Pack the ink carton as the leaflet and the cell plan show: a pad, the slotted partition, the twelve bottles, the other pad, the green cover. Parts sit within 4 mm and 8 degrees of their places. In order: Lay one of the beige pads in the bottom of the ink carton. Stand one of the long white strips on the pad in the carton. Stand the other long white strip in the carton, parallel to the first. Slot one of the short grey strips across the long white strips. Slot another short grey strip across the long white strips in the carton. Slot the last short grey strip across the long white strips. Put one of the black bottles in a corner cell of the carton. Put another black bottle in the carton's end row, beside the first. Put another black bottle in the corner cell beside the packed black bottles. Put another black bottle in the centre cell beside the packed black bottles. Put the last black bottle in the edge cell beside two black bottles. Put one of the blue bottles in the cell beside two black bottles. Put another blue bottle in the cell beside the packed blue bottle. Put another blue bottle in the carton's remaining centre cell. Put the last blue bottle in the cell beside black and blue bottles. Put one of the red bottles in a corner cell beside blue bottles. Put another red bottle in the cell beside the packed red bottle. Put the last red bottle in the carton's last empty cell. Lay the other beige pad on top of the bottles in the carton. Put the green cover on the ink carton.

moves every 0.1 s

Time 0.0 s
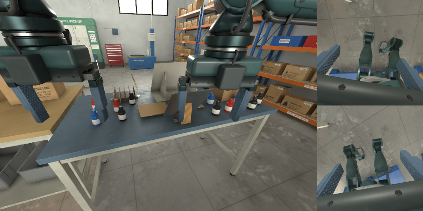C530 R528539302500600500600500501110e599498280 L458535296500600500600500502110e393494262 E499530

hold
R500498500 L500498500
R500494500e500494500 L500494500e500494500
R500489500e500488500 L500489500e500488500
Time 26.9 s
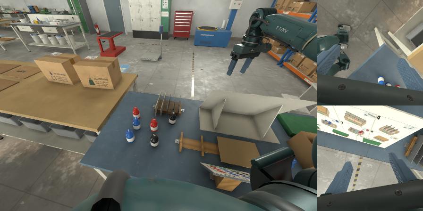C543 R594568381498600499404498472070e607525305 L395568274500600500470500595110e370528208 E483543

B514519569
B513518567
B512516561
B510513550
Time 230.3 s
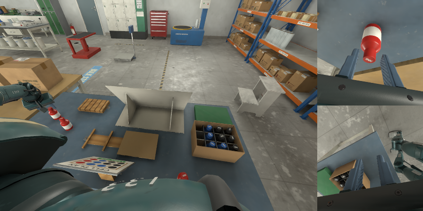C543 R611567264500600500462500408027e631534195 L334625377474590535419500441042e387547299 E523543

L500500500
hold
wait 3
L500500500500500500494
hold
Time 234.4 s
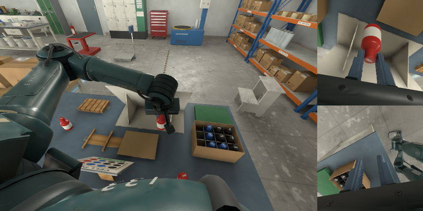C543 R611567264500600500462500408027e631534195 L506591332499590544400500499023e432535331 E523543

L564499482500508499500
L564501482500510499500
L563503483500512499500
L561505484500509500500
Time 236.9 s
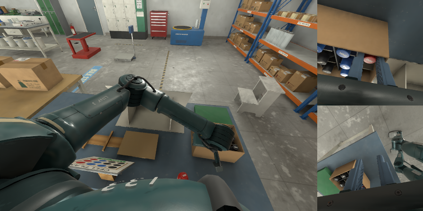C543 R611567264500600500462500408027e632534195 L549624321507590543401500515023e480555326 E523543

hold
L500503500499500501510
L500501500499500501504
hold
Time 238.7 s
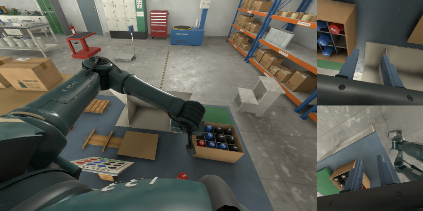C543 R611567264500600500462500408027e631534195 L525608326510592537403500525042e451543333 E523543

L437493513496508502500e424486493
L437494513496507502500e424491484
L436495513496507502500e424494475
Re500499499 L436496513496508502500e428494466
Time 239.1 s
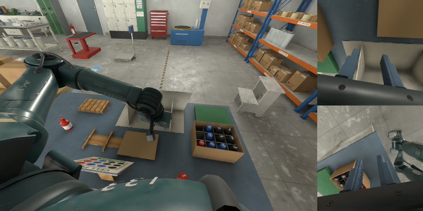C543 R611567264500600500462500408027e631534195 L501606330512594531406500535042e418539326 E523543

L436497513496508503500e434496459
L436498513496508503500e438500452
L436498514496508503500e446502449
L435499513496508503500
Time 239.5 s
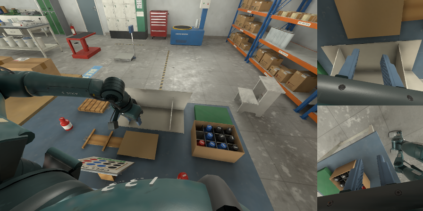C543 R611567264500600500462500408027e631534195 L470604336512597522412501547042e392538306 E523543

L435500513497508503500
L435501513497508504500
L436501514496508504500
L435502514496509504500
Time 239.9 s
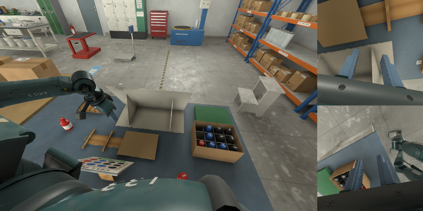C543 R611567264500600500462500408027e631534195 L443605341511598515418501557042e379540286 E523543

L435503513496509504500e490504471
L435503512497508504500e493505478
L436503513497508504500e495504483
L435504513497508504500e498502492
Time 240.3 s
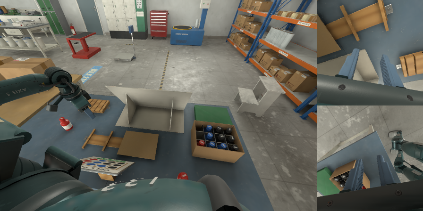C543 R611567264500600500462500408027e631534195 L415606346508599508426500567042e375542276 E523543

L436505513497508504500e499500497
L435507513497507504500e501500502
L436507513497507504500
L438507513497508504500
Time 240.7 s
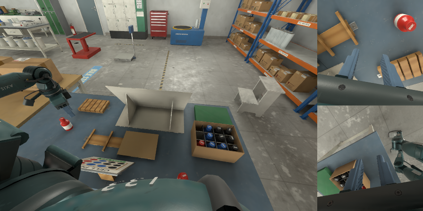C543 R611567264500600500462500408027e631534195 L387609352505600503433501574042e375542276 E523543

L442506512497508504500
L454505510498506504500
L469504507499504503500
L484502504
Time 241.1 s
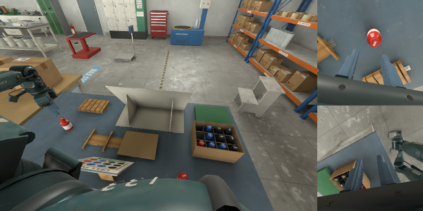C543 R611567264500600500462500408027e632534195 L368611355501600500439501580042e378541283 E523543

hold
hold
hold
hold
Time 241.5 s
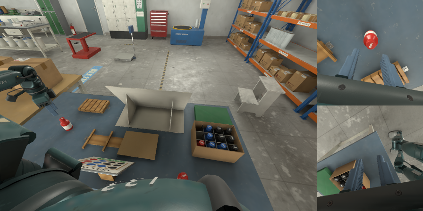C543 R611567264500600500462500408027e631534195 L366611356500600500440500580042e378541283 E523543

hold
L500501501
hold
hold
hold
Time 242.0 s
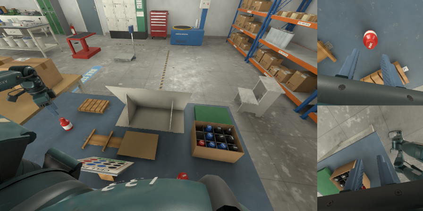C543 R611567264500600500462500408027e631534195 L366611356500600500440500580042e378541284 E523543

L500511500500501500500
L500523500
L500529499
L500527500
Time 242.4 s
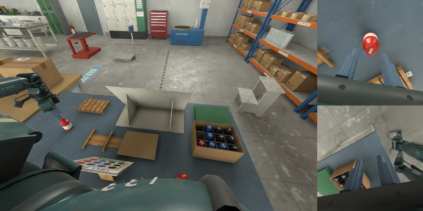C543 R611567264500600500462500408027e631534195 L366620356500600500441500581042e379541286 E523543

L500524500
L500520500
L500511500
L500503500
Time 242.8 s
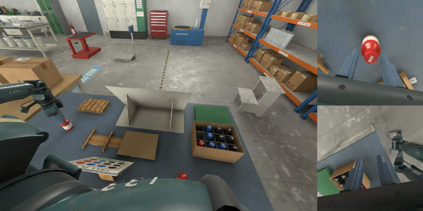C543 R611567264500600500462500408027e631534195 L366627356500600500441500581042e380542289 E523543

hold
L500500499500500500475
L500500500
hold
hold
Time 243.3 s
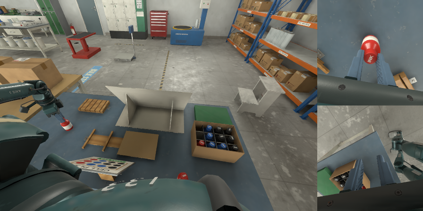C543 R611567264500600500462500408027e631534195 L366627356500600500441500581023e380542289 E523543

hold
hold
L500500500500500500493
L500500500500500500504
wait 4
L502487499
L506474498
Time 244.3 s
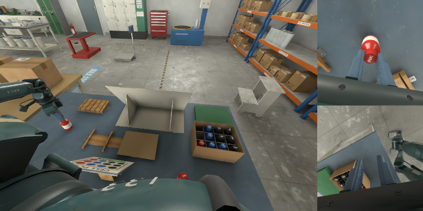C543 R611567264500600500462500408027e632534194 L366624356500600500441500581023e380541288 E523543

L520471492502502500500
L535475486502505501500e490502470
L547479481503506501500e490505470
L555483479503506501500e493504475
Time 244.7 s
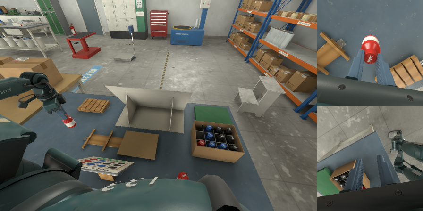C543 R611567264500600500462500408027e631534195 L382613349498600504446496584023e375542276 E523543

L559485479502506501500e496502483
L561485481502506500500
L562486482502505500500
L563487483502505500500
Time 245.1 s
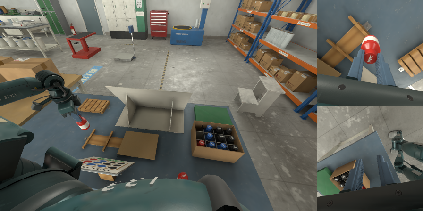C543 R611567264500600500462500408027e631534195 L405608342497600507453492588023e374542271 E523543

L563487485500507499500
L564488486498508499500
L564488488498509499500
L564489490497509499500
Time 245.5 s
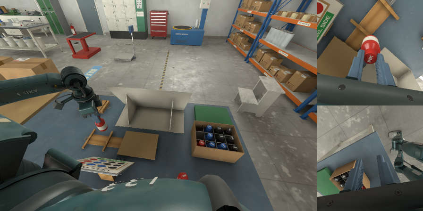C543 R611567264500600500462500408027e631534195 L435602336498600507465493593023e377540283 E523543

L564489491497508499500
L564489492498507499500
Re499500500 L564489492498507499500e536490551
L564488493498507499500e543486550
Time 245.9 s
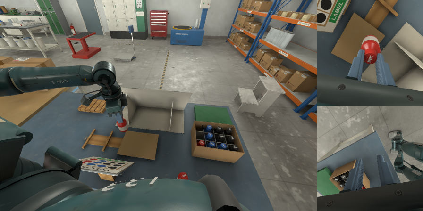C543 R611567264500600500462500408027e632534195 L462597333499600503475497597023e390538304 E523543

L563488494498506500500
L564489493497506500500
L564489492498507500500
L563488492498507499500
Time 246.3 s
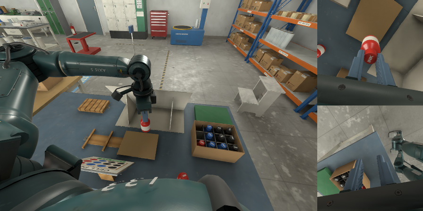C543 R611567264500600500462500408027e631534195 L489592330498600500484499599023e413533323 E523543

L563488493498507499500e560489524
L564489494498507499500
L564490494498509500500
L564493494497510500500
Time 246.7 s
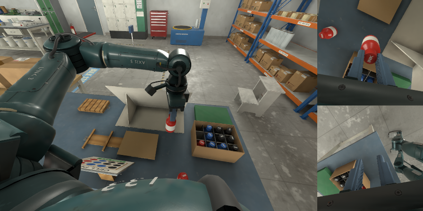C543 R611567264500600500462500408027e631534195 L517587328497600497496503600023e440529332 E523543

L564499498498510500500
L563506502500509499500
L558516507502509498500
L551524510503508497500
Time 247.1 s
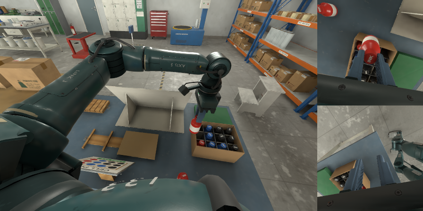C543 R611567264500600500462500408027e631534195 L543591329498600497510503599023e466532331 E523543

L536525512503506497500
L521521511502505498500
L508512508
L501505503
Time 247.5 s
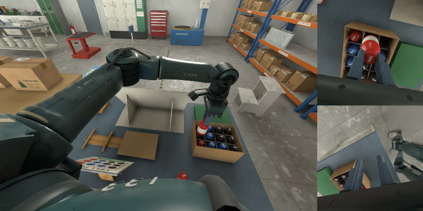C543 R611567264500600500462500408027e631534195 L551599332500600499515501599023e477537328 E523543

hold
L499500501
hold
hold
hold
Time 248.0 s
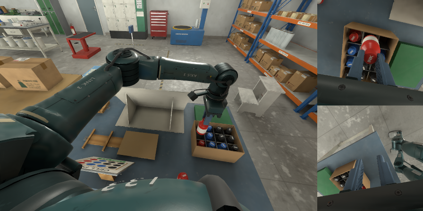C543 R611567264500600500462500408027e631534195 L551599333500600500515501599023e476537328 E523543

hold
L500499500
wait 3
L501503499501499500507
L502507499501497500500
L501516498
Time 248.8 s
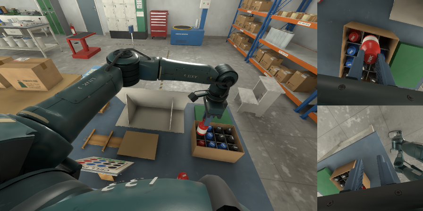C543 R611567264500600500462500408027e631534195 L551600332500600500513500599023e477538328 E523543

L499524499
L499532500
L500536500
L500535499
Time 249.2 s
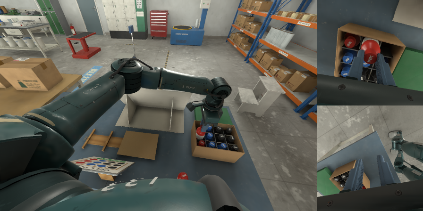C543 R611567264500600500462500408027e631534195 L551613332500600500513500599023e478544328 E523543

L500531499
L500522500500500500500
L500513500
L500508500
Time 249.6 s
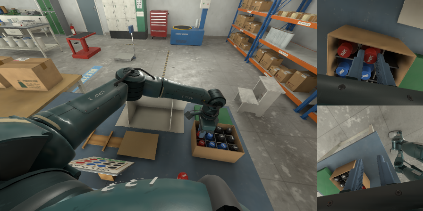C543 R611567264500600500462500408027e631534195 L551623332500600500513500599023e479550327 E523543

L500507500
hold
hold
hold
L500501500500500500510
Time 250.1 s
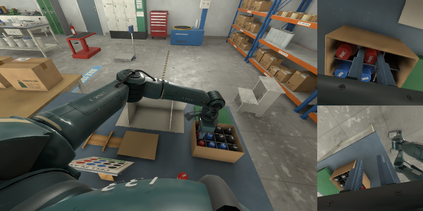C543 R611567264500600500462500408027e631534195 L551625332500600500513500599023e479551326 E523543

L500501500500500500504
hold
hold
hold
hold
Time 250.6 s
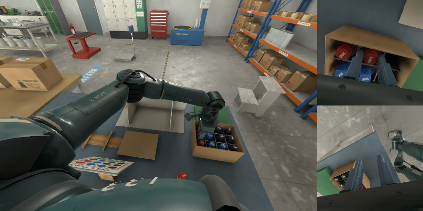C543 R611567264500600500462500408027e631534195 L551625332500600500513500599027e479551326 E523543

hold
L500489500
L499478500
L497471497
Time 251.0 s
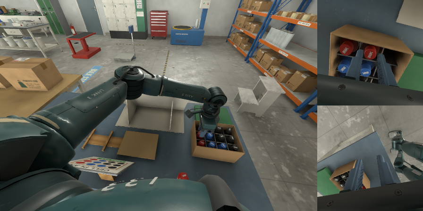C543 R611567264500600500462500408027e631534195 L551619332500600500513500599027e478548327 E523543

L494472494500501500515
L492481490499506497500
L489491485498511494500
L480497473497518490500e463496510
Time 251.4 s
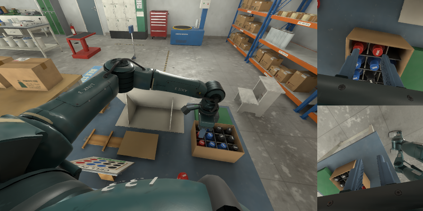C543 R611567264500600500462500408027e631534195 L548612328504600499521500598042e472544330 E523543

L472498462496523487500e452499510
L465498454494527486500e447506507
L462498449492529486500
L460498448490529487500
